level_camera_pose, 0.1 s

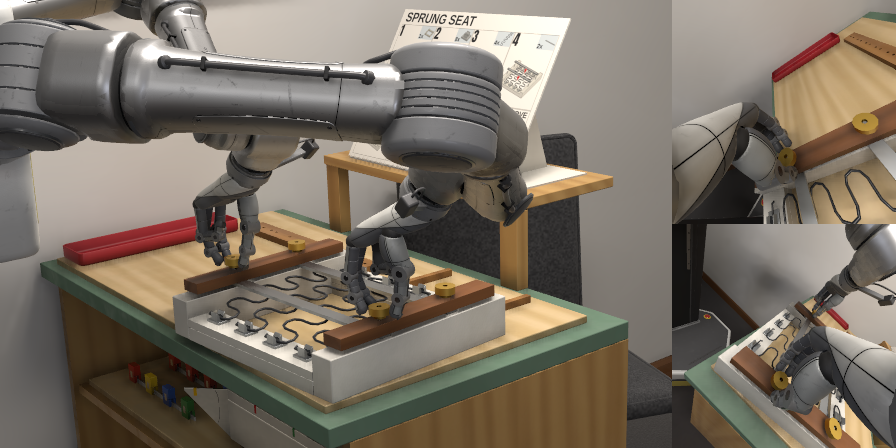R 33 481 1353, 0 100 0, -75 0 66, 30, tips 15 27 134, 26 74 136, 7 74 135, -11 44 71. L -178 481 1598, 0 100 0, 75 0 -66, 30, tips 15 -28 134, 25 -74 135, 7 -73 135, -11 -44 71. Base. Camera 592, -1 26 96, 100 5 0
R508620588500600500425500566030t500500500i500500500m500500500r500500500 L456620650500600500575500434030t500500500i500500500m500500500r500500500 B500500500

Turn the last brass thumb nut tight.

R508620588500600500413500550031i500501500r500500499 L456620650500600500587500451030i500499500r500500499
